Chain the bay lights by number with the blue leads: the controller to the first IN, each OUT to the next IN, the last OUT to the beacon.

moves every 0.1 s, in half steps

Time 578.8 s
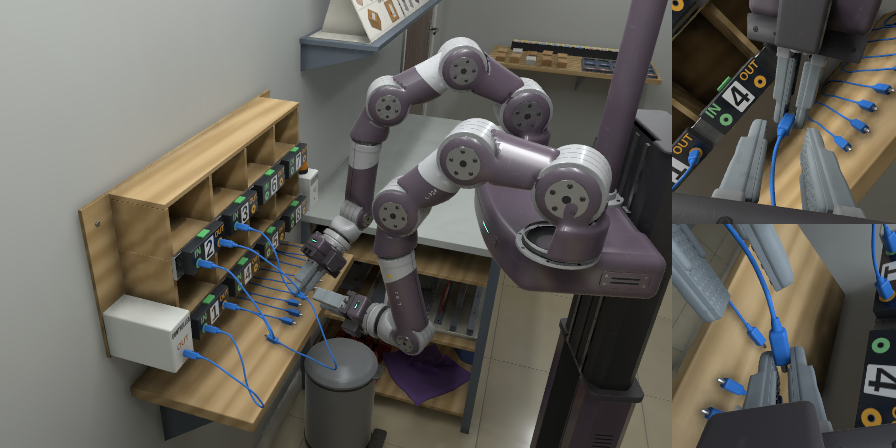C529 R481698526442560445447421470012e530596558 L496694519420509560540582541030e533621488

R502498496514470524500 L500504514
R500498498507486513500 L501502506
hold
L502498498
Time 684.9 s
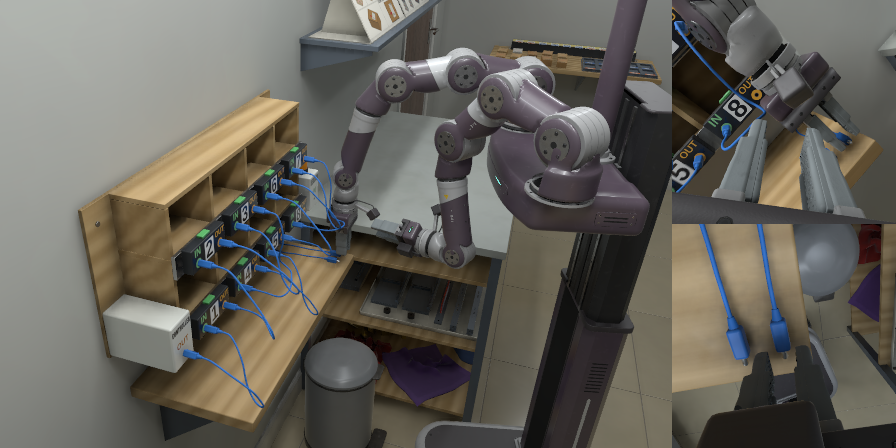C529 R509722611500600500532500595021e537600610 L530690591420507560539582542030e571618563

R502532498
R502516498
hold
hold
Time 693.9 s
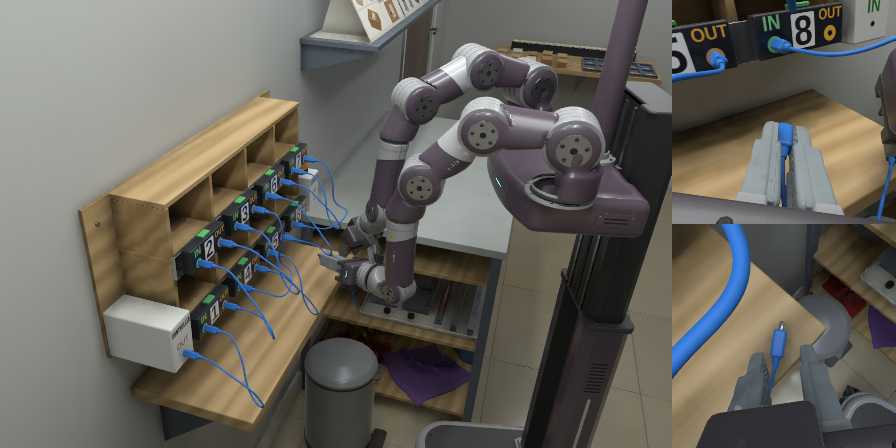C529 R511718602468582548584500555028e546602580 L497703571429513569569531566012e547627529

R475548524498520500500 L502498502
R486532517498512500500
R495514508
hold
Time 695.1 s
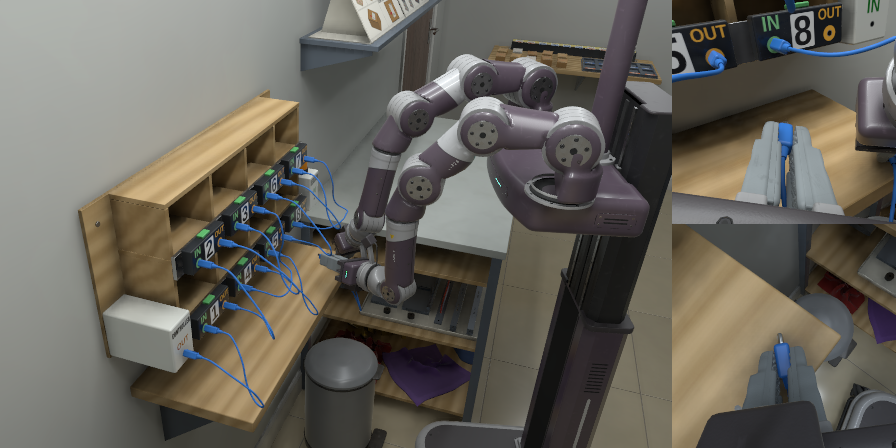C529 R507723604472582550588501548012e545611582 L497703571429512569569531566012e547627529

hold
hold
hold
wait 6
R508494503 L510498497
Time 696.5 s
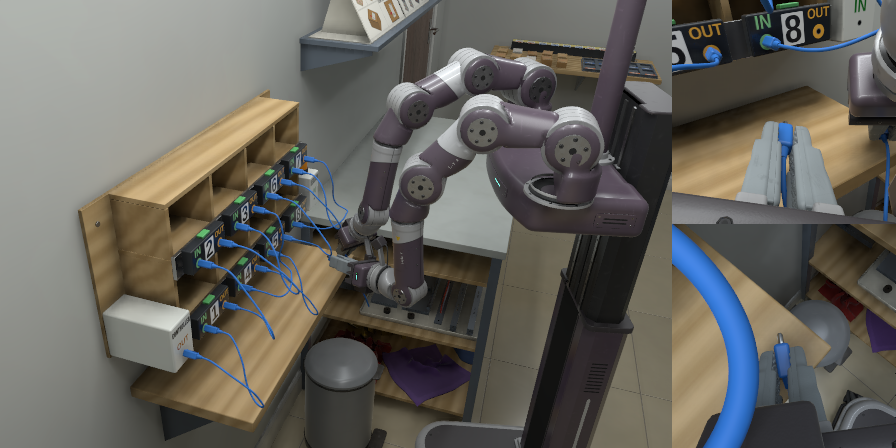C529 R508718607468581550583498556012e545605584 L505703569428513569569531566012e548626529

R497442568533444495500 L572488506
R489428581532450503500 L563482533498496502500
R485414585523464511500 L550478560495492506500
R485410583506478515500 L538476575489484507500
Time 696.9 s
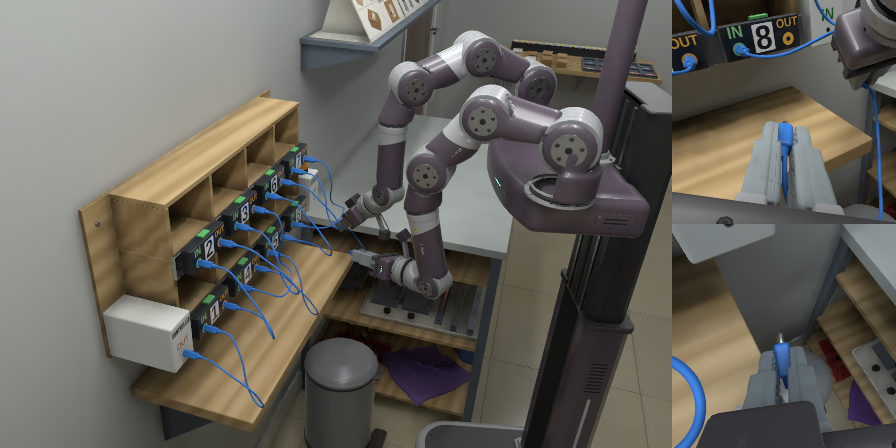C529 R506703623449569551559485579012e545595595 L518699575426513566566533567012e553623540

R488414575493488513500 L532474578485476508500
R492434553481492508500 L528470577483472512500
R497458530473490505500 L524468577483470512500
R497480508469488507500 L510470577483470512500
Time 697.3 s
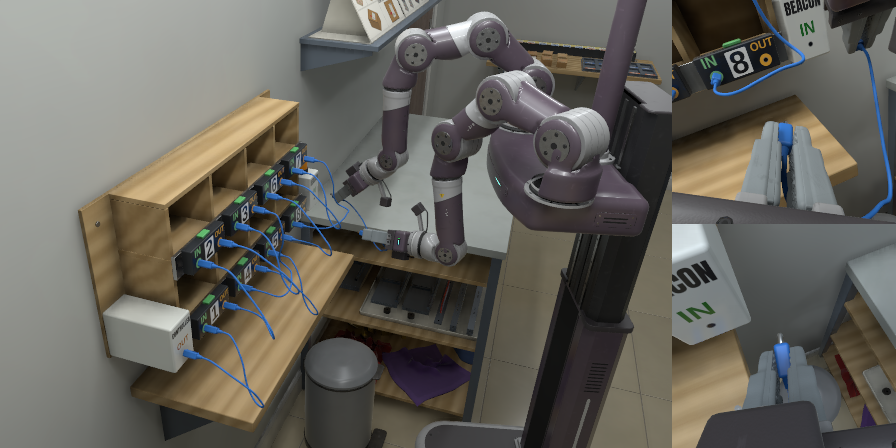C529 R504689635440571538552498585012e548580612 L523694592414514550550546573012e571617566

R496494496467488507500 L490474577483470510500
R497500490467488509500 L455480568483470508500
R498498496500500500500 L499500494500500500500
L501500494
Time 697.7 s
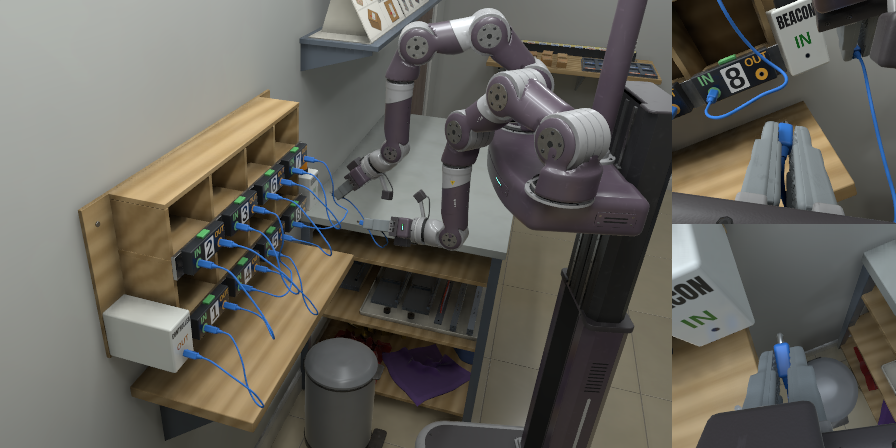C529 R504689635438573530549506587012e549579616 L523691598410513543543550575012e577615571

R502496498
hold
R504498500
hold
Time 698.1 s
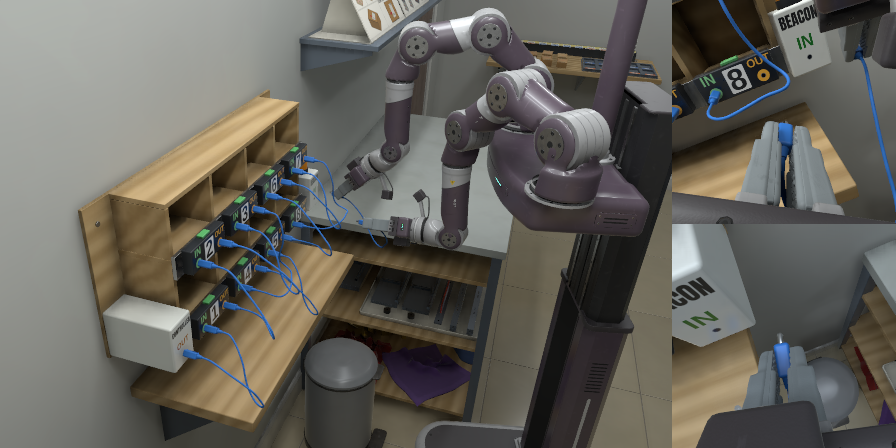C529 R504689635438573530549507587012e549578616 L523691598410513542542551575012e577615571

hold
R500498496498498502500
R501498494490496503500
R503498494490496503500
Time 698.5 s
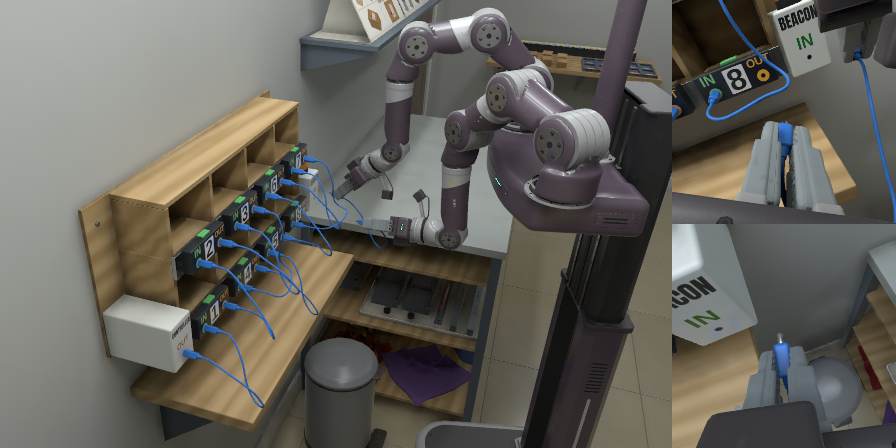C529 R503689635437573527548510587012e550578618 L523691598410513542542550575012e577615571

Re499500506 Le493502513
hold
L500498498
R499498494492498501500 L500496500
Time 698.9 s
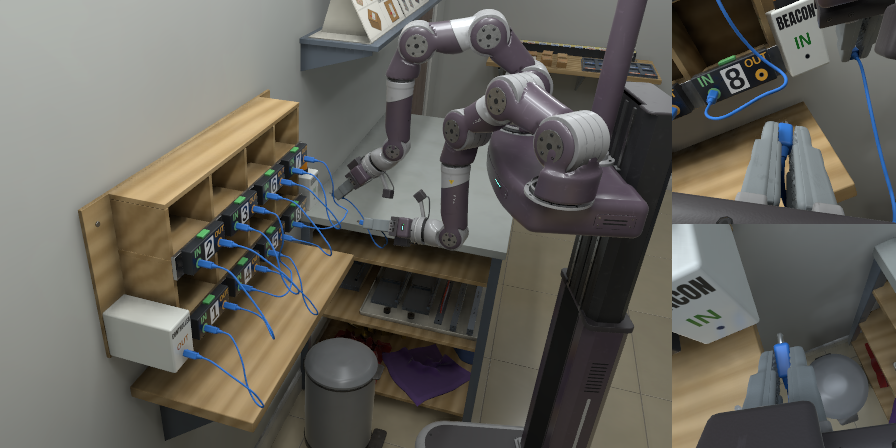C529 R504689635436573524547512587012e550578619 L523691598410513542543551575012e576615573

R497500488475492505500 L504496502498498502500
R498498484461486510500 L503494512496494502500
R500496482455482511500 L495492526494490503500
R500496482454480513500 L481492530493488505500
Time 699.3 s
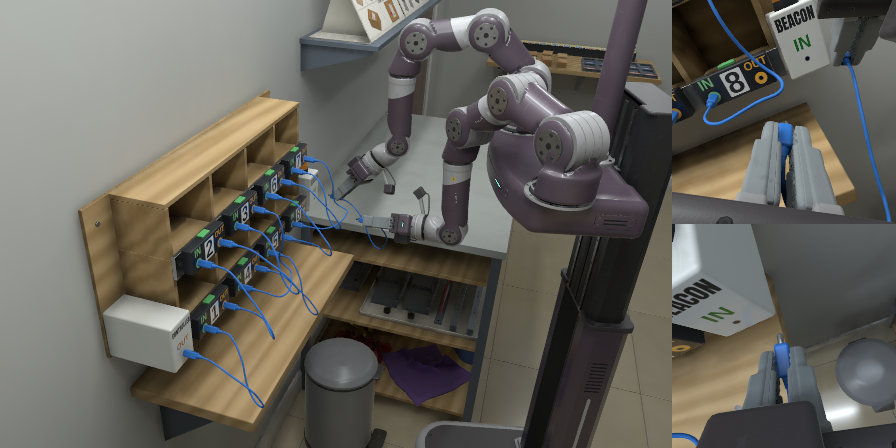C529 R503689632431573502539535585012e552579628 L522690601409512538539553575012e578614575

R500496484456482513500 L461494528491486505500
R500496496500500500500 L501498494500500500500
R501496494
hold
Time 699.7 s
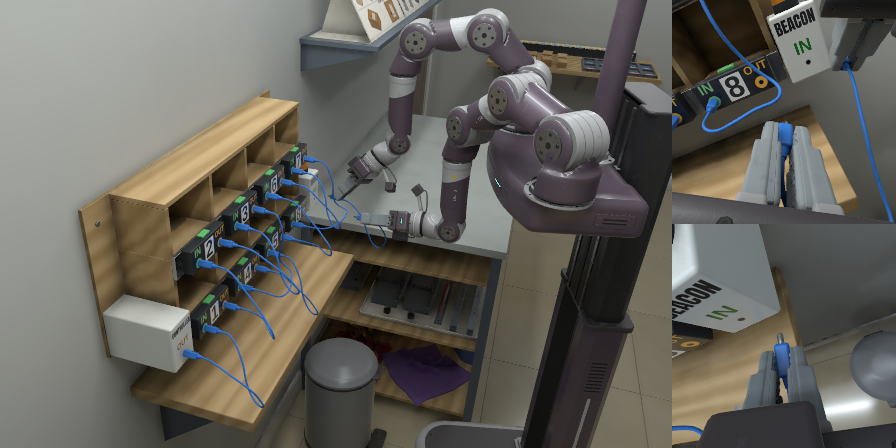C529 R503689632431572497537539584012e553579630 L521690602408512537537554575012e578614576

hold
hold
hold
hold
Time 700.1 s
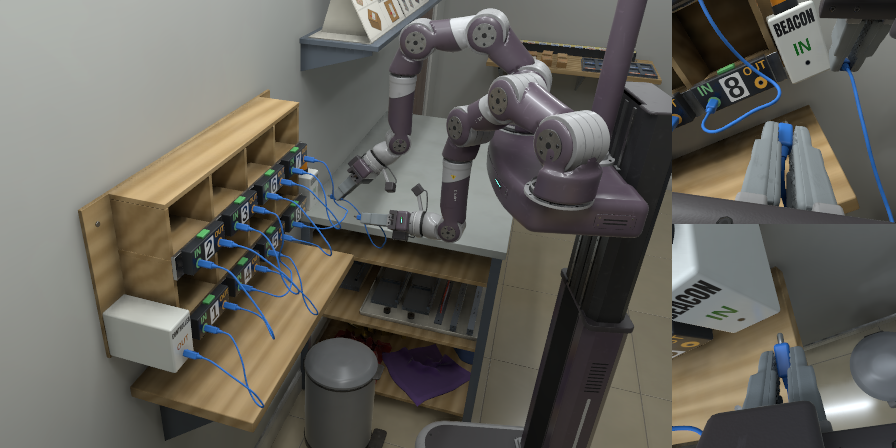C529 R503689632431572497537539584012e553579630 L522690602408512537537554575012e578614576

R503498494496498502500
R501498492490496503500
R499496490481492504500
R501496488475490505500
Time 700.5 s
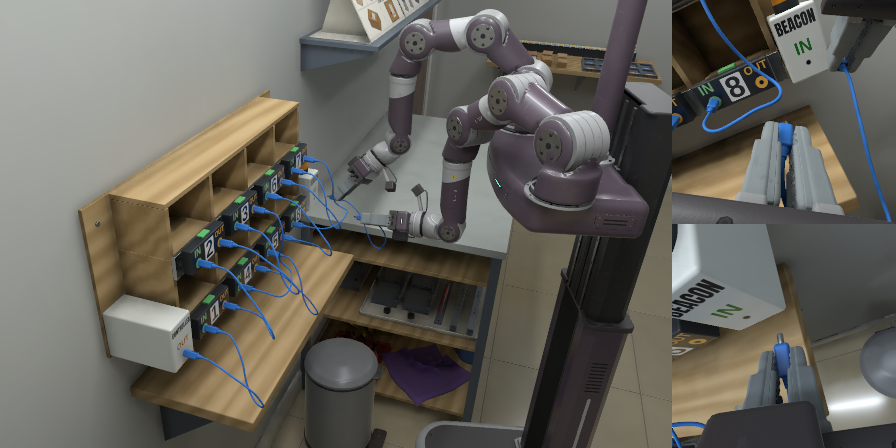C529 R502689631430570490534546582012e553580633 L522690602408512537537554575012e578614576

R501496486471488507500
R501494486471488507500
R501494488477490504500
R503496492486494502500 L500498498
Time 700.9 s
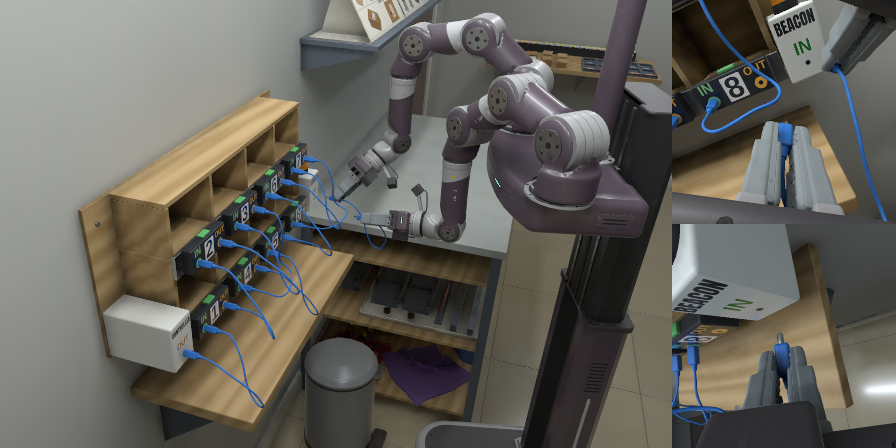C529 R502688628429564471525562574012e554583640 L522690602408512537537554575012e578614576

R503498494 L494498499500498500500
L488498503498496502500
R502498496500500500500 L473498507496494502500
R502498498 L463498510496492502500
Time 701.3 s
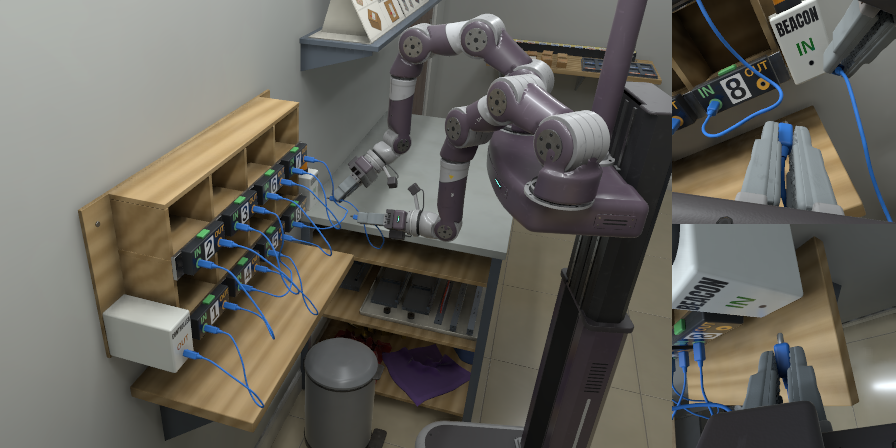C529 R503688628429563469524564573012e554584641 L519690603407512535536555575012e577615575

L454496513496490504500
L452496513494490503500
L452496513494490503500
L454496513494492501500
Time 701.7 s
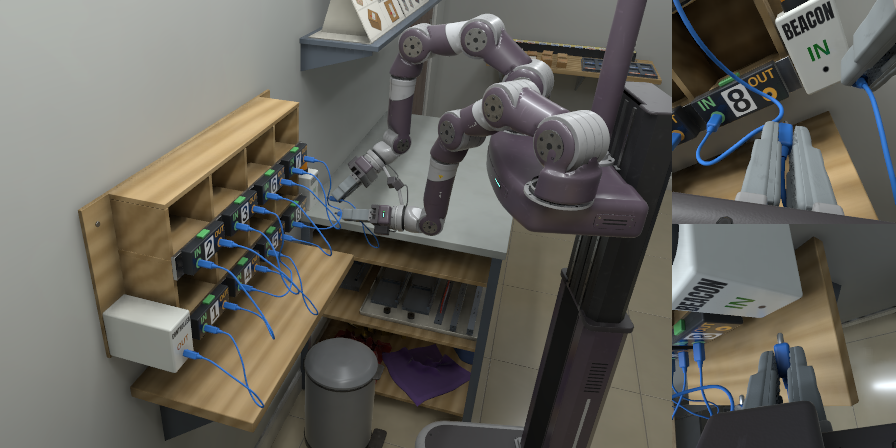C529 R502688628429563469524564573012e554584641 L507690606404511527528560575012e573617575

L456496513496494502500
R500496496 L459496512498496502500
R499498488 L466498500
R496498479 L475498487
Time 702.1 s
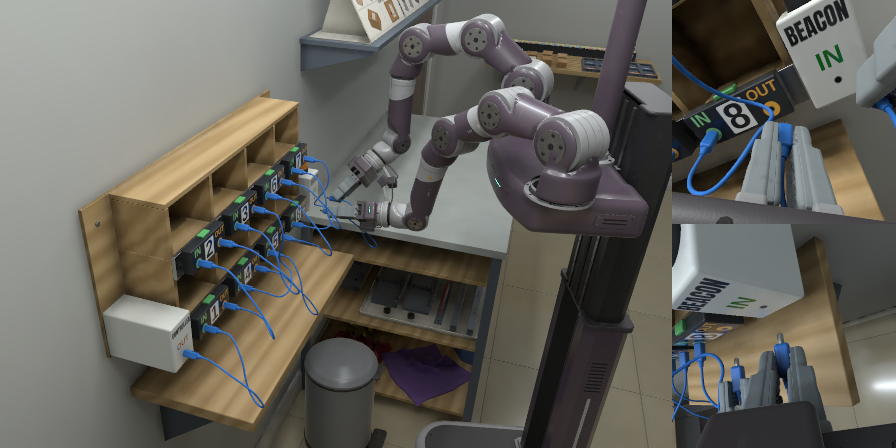C529 R502688628429563469524564573012e554584640 L499689609403510523524562575012e570620573

R495498475 L484498478
R494496477 L492498477
R498496486
hold
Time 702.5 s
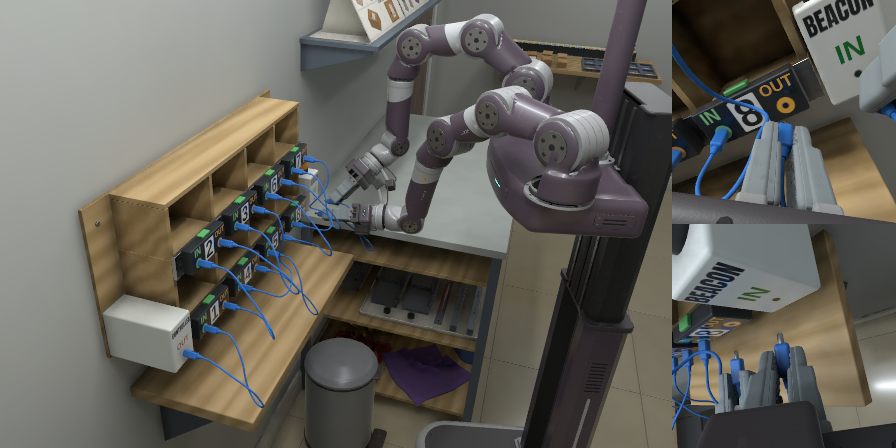C529 R501688623429563469524564573012e552584637 L496689605403511523525562575012e567619571

L502498498
hold
hold
R502498496
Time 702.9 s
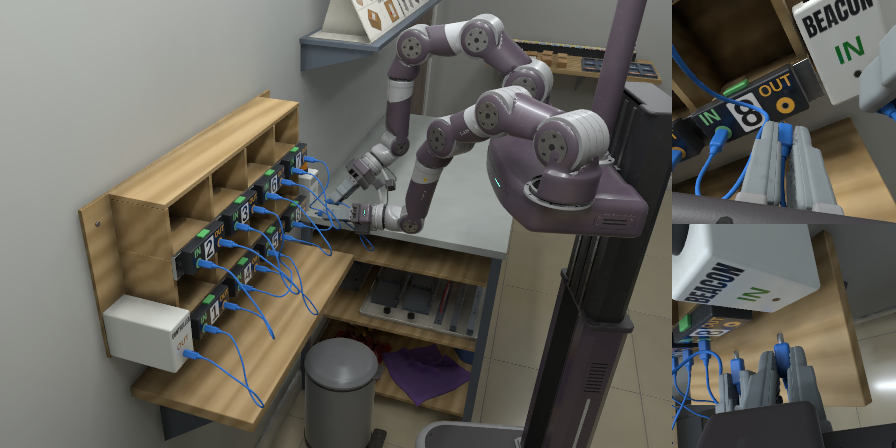C529 R501688623429563469524564573012e552584637 L496690605403511523525562575012e567619571

R503498494
R503498492 L503496494
hold
L500498496
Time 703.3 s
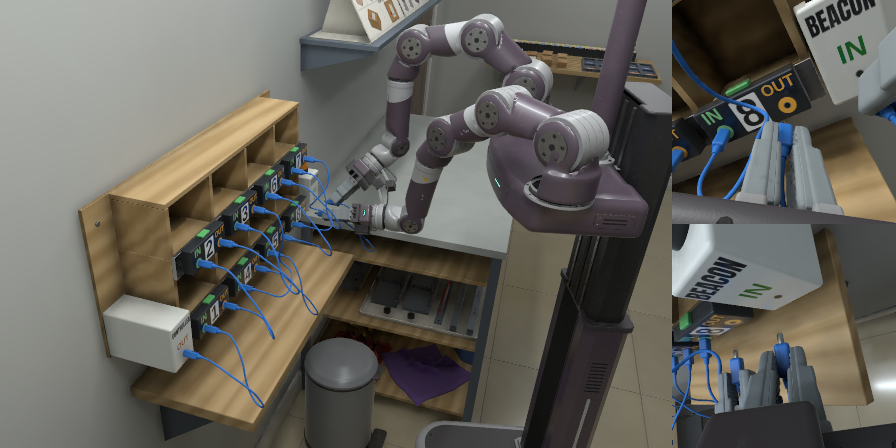C529 R501688623429563469524564573012e552584637 L496689605403511523525562575012e567619571

hold
hold
hold
R489498505 L490498503
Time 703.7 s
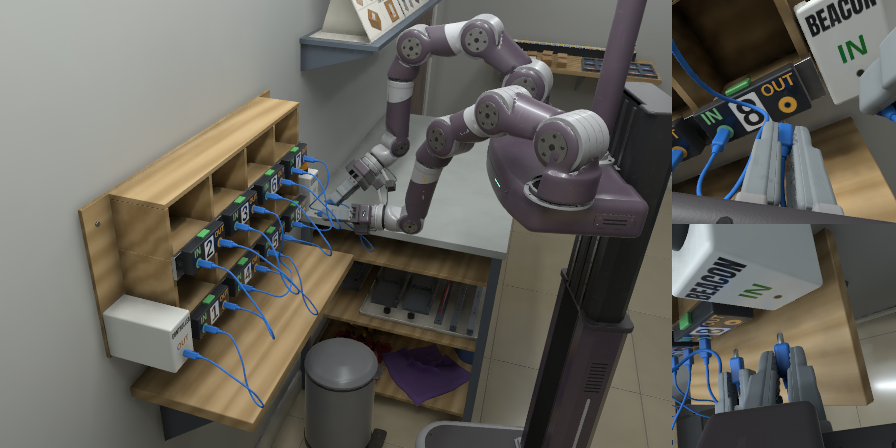C529 R501688623429563469524564573012e552584637 L495689605403511523525562575012e567619571

R477498512 L477498510
R470498515 L472496513
R472500513 L473496511
R477498510 L477496508
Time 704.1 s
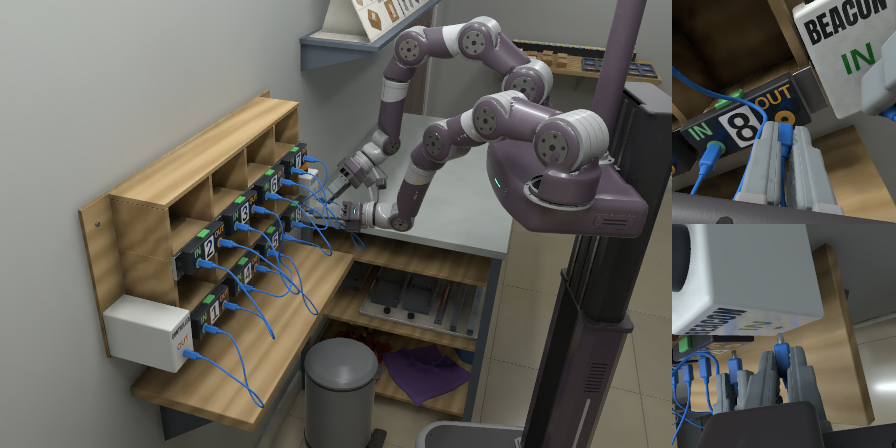C529 R494689626429563468524564573012e551585638 L489689608403511523525562575012e565621570

R481498506 L481498506
R483498504 L483498506
R479498506 L479498506
R471498509 L473498509
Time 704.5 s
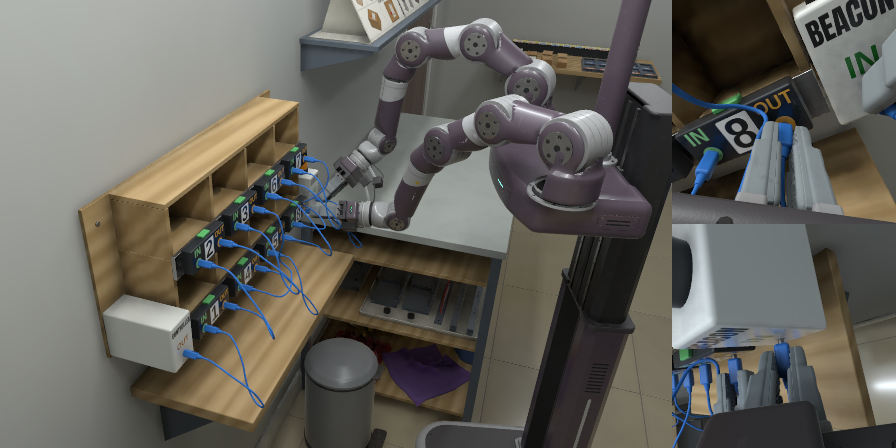C529 R492688627430563468524564573012e550586638 L487689608403510523524562575012e564623569

R467500511 L469498511
L471498509
L475498507
hold
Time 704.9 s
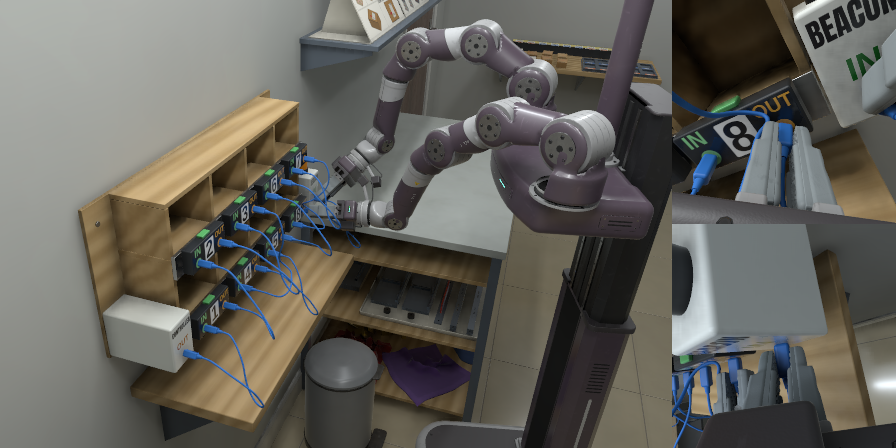C529 R492688627430563467524564573012e550587638 L486689608403511523524562575012e564624569

hold
R471498509 L471498509
R467498511 L469498511
R465498510 L464498512
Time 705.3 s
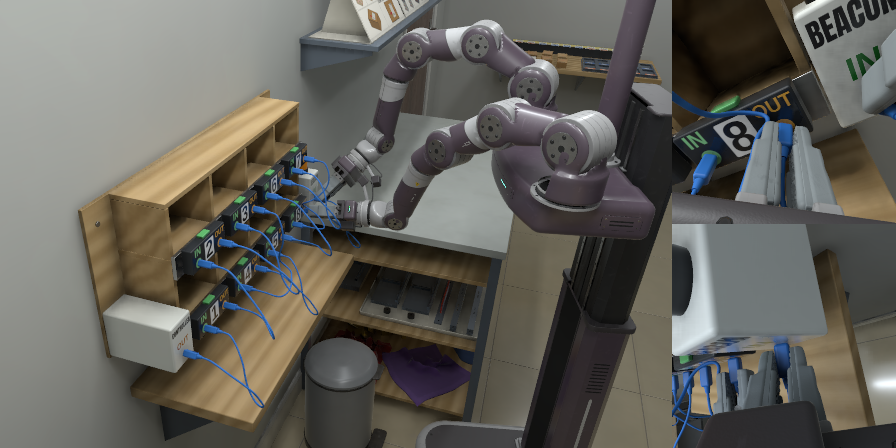C529 R492688627430564467524564573012e550587638 L486689608403511523524562574012e564625568

R467498511 L467498511
R481498504 L485498504
R498498500 L502498498
R502496498 L506498497
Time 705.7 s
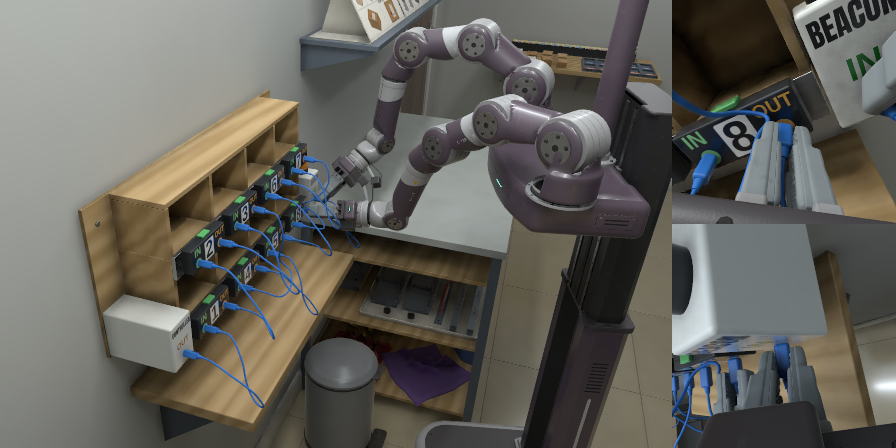C529 R492688627429563468524564573012e550586638 L486689608403511523525562575012e564623569

R502496498
hold
hold
R500496498500500502514 L504498496500500500518
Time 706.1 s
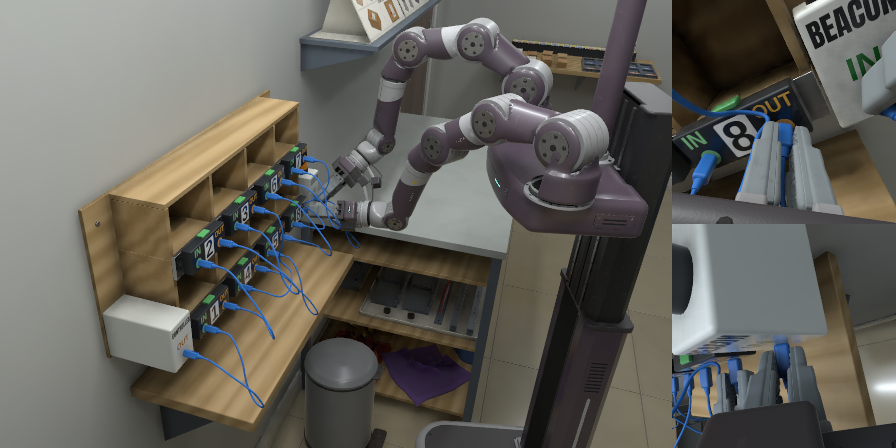C529 R492688627429563468524564573015e550585638 L486689608403510523525562575012e564623569

hold
hold
hold
hold
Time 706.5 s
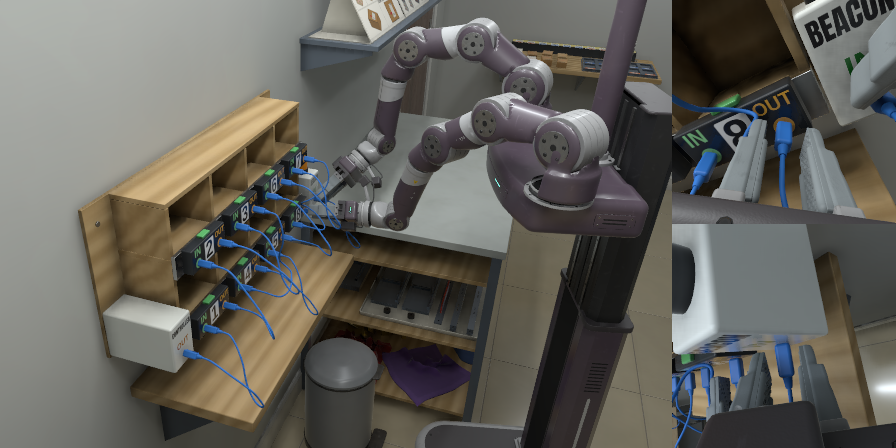C529 R492688627429562468524564573026e550585638 L487689608403511523525562575030e564622569

hold
hold
R504496500 L506496499
R512490503502500500500 L514494498
R528480505502502500500 L529490495
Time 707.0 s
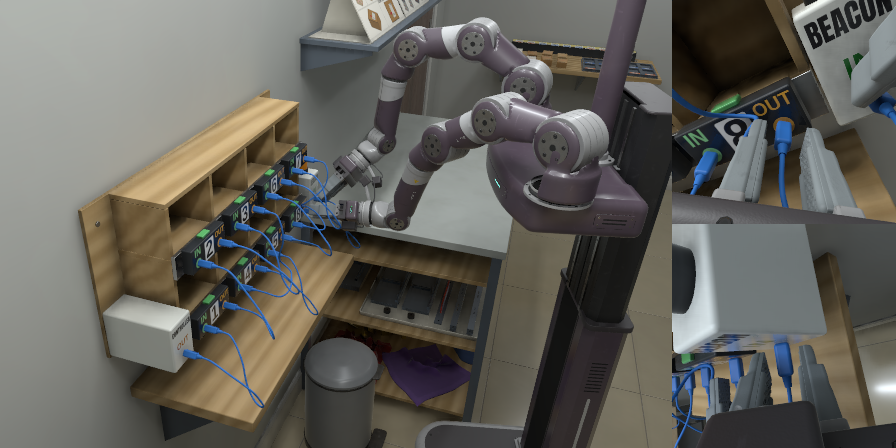C529 R492688628429563468524564573026e551585638 L488689608403511523525562575030e565622570

R545468509504502502500e506486505 L547484493e507466529
R561464511506502503500e529462515 L559482490
R572468506504502500500 L562486487
R574476500502502500500 L562490483
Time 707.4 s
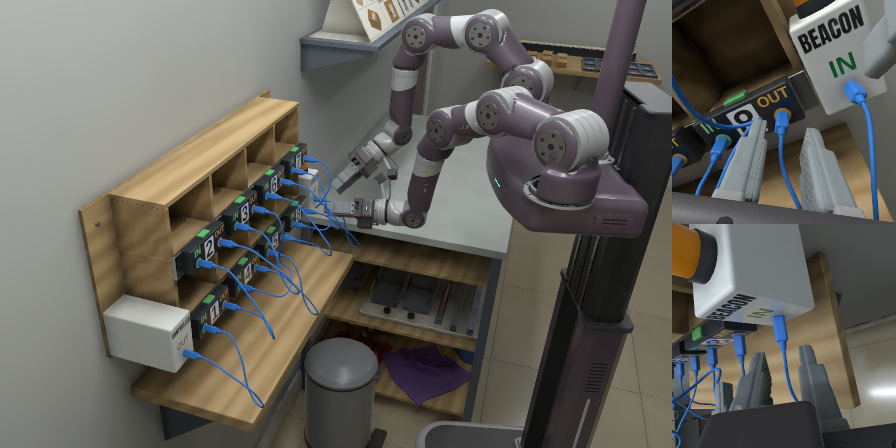C529 R504681630427563472525562574026e557577641 L499686607403511524525562575030e568614575

R571486492502500500500 L563496479
R564490489502500502500 L561498478
R559492490 L559498476
R553492492502500500500 L561498476
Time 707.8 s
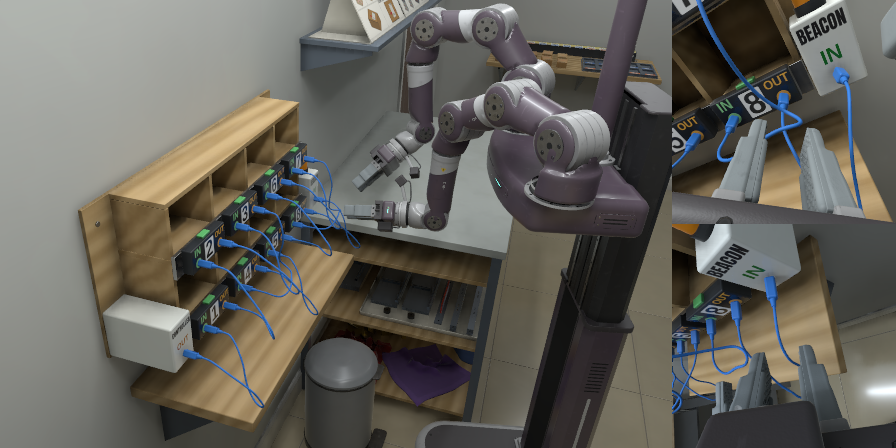C529 R518679629427562473525561575026e562574644 L512686603403511524525562575030e575612578

R539494494 L559498478
R523496496 L550500481e532498518
R511498495 L536498488e522500516
R502498496 L521498490e515500512
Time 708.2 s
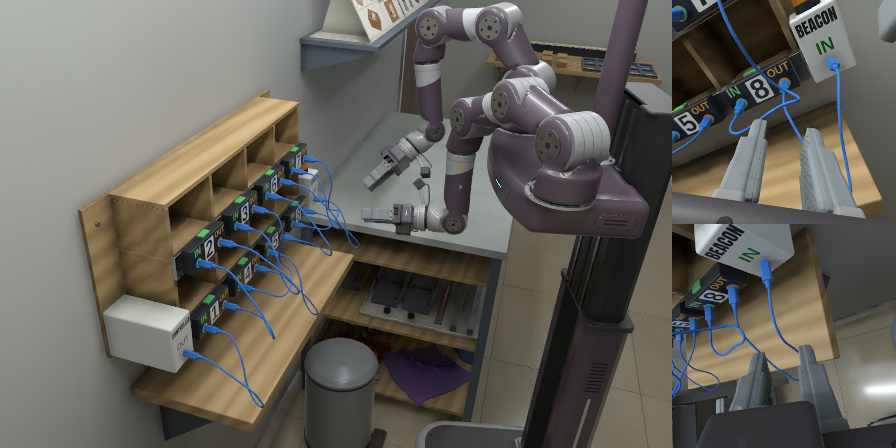C529 R524679628427563473525561575026e565574645 L522686600403511524525562575030e581611581

L509498495e508500505
Le504502502
hold
R502498498
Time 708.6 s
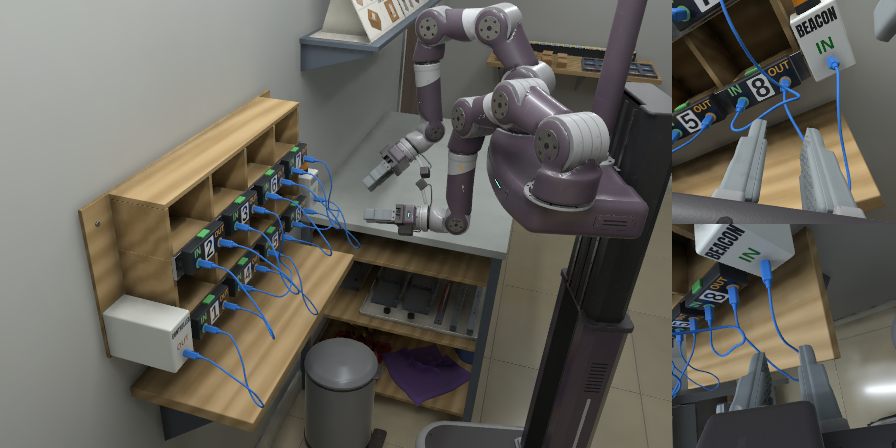C529 R524679628427563473525561575026e565573645 L523686599403511523525562575030e582611582

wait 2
R502498498 L502500498
R502498500
hold
R502498498
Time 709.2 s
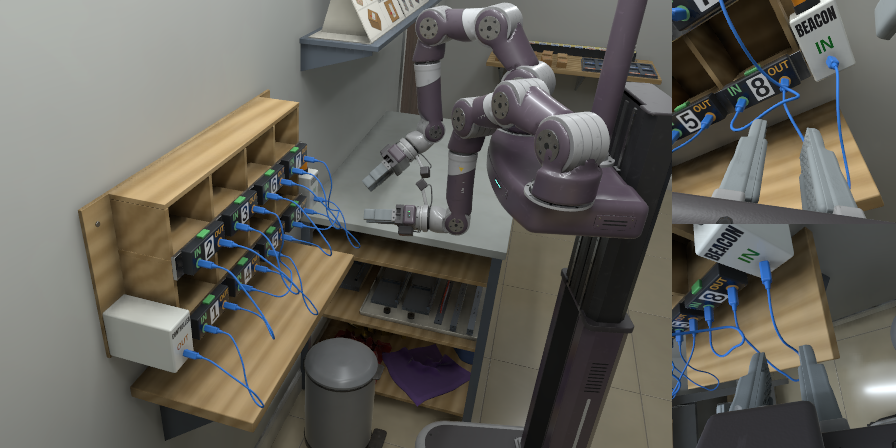C529 R524679629427563473525561575026e565573646 L523686599403511523525562575030e582611582

hold
L502498498
hold
hold
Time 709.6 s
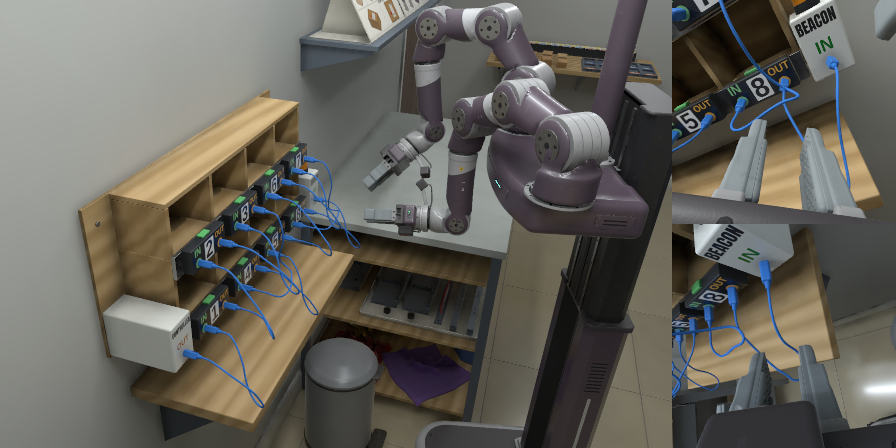C529 R524679628427563473525561575026e565574646 L523686599403511523525562575030e582611582

hold
hold
hold
hold
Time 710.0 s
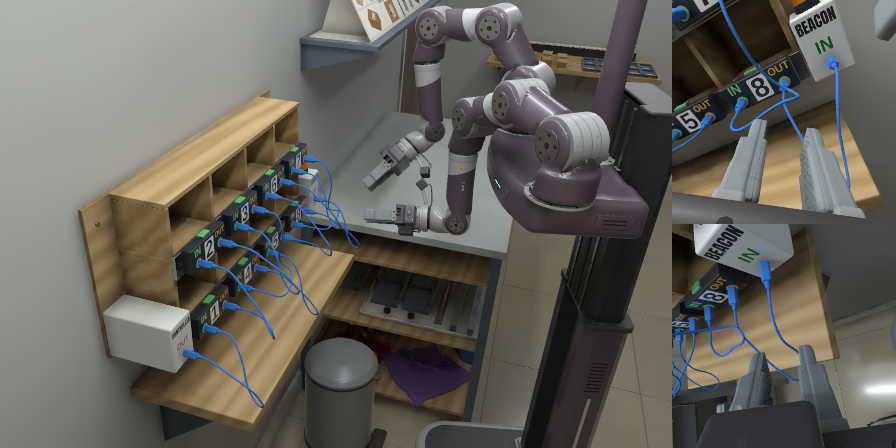C529 R524679628427563473525561575026e565574646 L523686599403511523525562575030e582611582

done
